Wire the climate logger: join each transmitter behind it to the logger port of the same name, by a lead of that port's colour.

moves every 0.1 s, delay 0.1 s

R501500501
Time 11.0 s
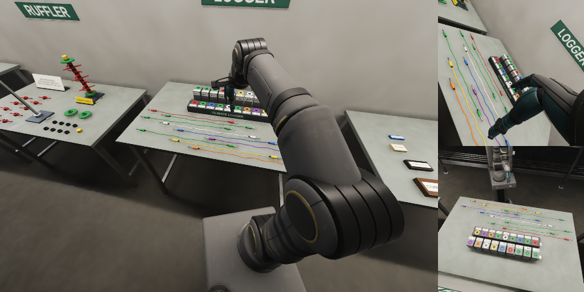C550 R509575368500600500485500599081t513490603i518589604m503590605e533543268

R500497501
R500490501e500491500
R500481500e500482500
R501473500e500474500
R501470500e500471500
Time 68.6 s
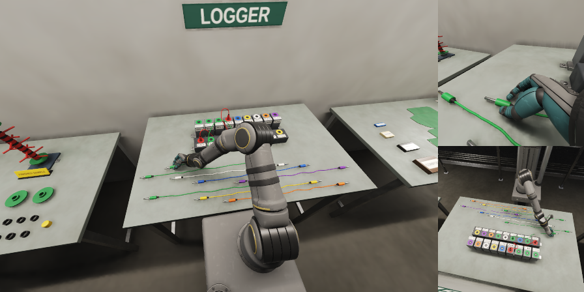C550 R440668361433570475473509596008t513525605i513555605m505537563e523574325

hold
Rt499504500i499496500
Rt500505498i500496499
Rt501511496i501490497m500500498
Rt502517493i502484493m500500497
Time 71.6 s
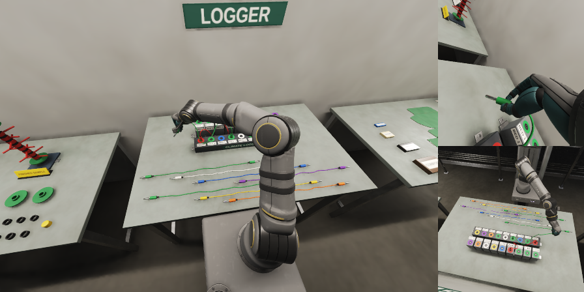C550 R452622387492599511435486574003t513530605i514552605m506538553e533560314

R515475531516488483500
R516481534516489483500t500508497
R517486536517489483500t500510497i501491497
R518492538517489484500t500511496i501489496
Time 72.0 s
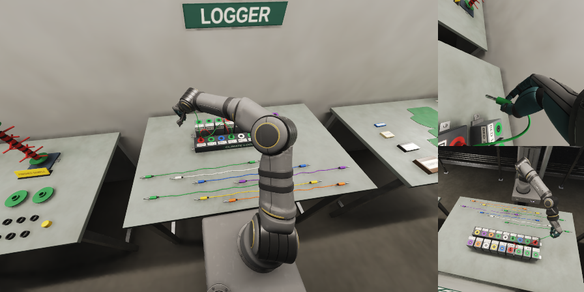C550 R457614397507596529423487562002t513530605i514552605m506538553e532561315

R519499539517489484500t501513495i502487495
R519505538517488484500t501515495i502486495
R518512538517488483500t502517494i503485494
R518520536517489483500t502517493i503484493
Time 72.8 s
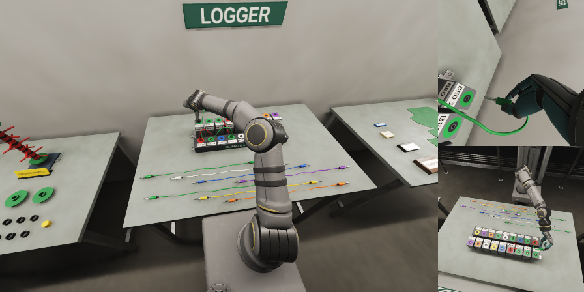C550 R468620420526573563408499539001t513531604i515551605m506538553e530570323

R503531505e496510506
R501518501e497505503
R501509500
hold
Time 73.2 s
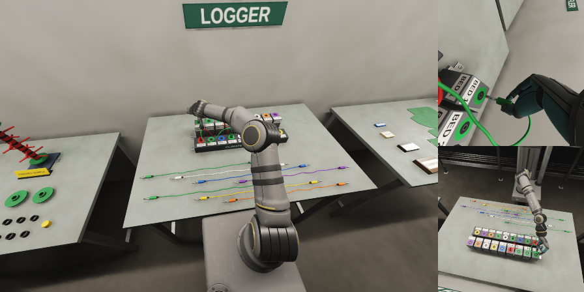C550 R469630423527571565407500537002t512530604i513552605m506538553e529574325

hold
hold
hold
R502500499
R503501499
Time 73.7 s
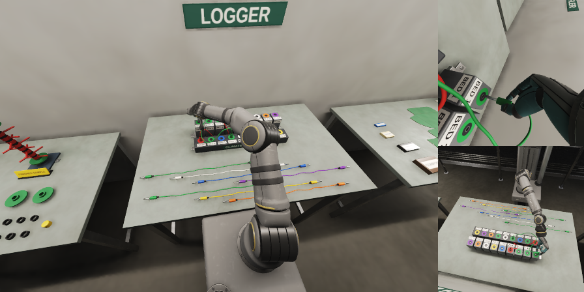C550 R469631423526571565407500537002t512530604i513552605m506538553e528574325

R503503499
R503504499
R502506499
R501506500
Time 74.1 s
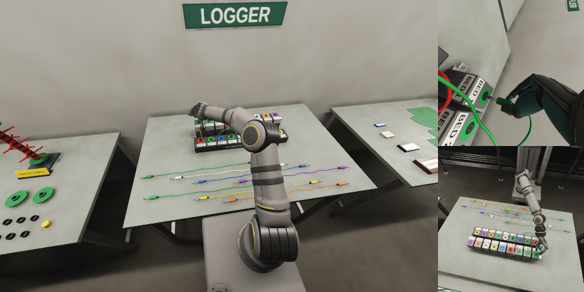C550 R470633423527571565407500537002t512530604i513552605m506538553e529574325

R500505500
hold
hold
hold
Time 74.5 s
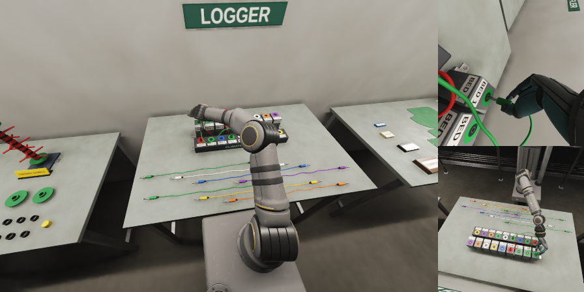C550 R470634423526571565407500537002t513530604i513552605m506538553e528574325

hold
hold
R501501498
R501502497t501512496i502487496m500500501
R501505497t502518493i503482493
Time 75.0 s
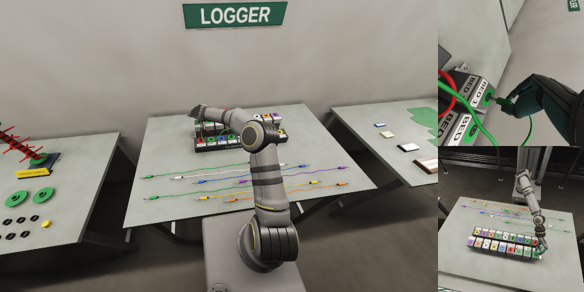C550 R470634423527571565407500537002t513530604i513552605m506538553e528574325

R501507498501502502500t502519493
R502508500502505504500i503482492
R502509500503507507500m500500499
R502510500503508508500t503522490i504478490
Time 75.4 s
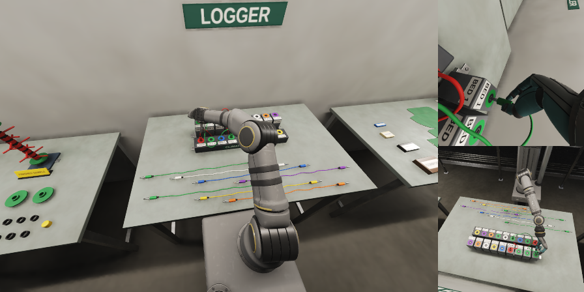C550 R470636422527570566408498540001t512531604i513551605m506538553e526573324

R502509500502508508500t504526487i505474487
R502509500502508507500t506529485i506471484
R502508501502507507500t506532482i506468480
R502509501502506506500t508534479i507465477
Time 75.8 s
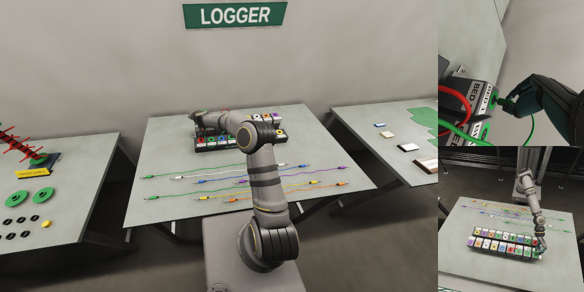C550 R470638422526571566413489547000t510532604i513551605m506538552e525573324

R502510501502505505500t509536478i508464476
R503510501501504503500
R503511501t511535478
R503511502
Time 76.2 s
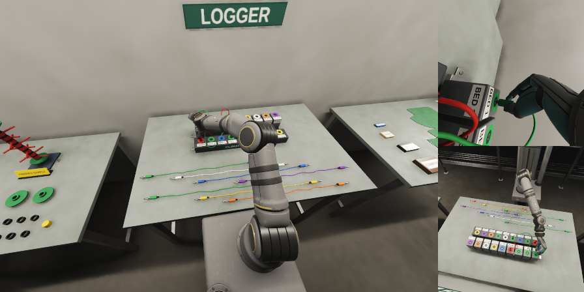C550 R470639422526570566416483551000t508533603i513550605m506538552e527574326

R503512502
R503513502
R503513502
hold
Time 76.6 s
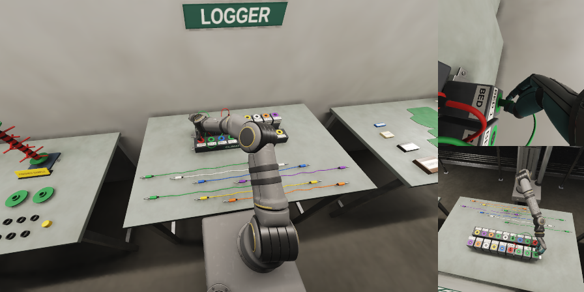C550 R470641422526570566416482552000t508533603i513550605m506538552e527576327

R503510502498499499500t510527485i506471484
R503506502496495494500t504510497i501489497
R503502502495490490500t501499500i500501500e482490490
R502499502495490490500t501498500
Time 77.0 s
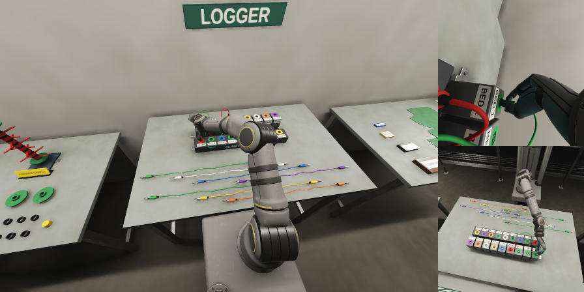C550 R470642422526570566414486549000t506533603i513552605m506538552e527576327

Rt502497500i501500499
Rt501498500i500501500
Rt501493500i500505500m500500502
Rt503489501i500507500m500499505
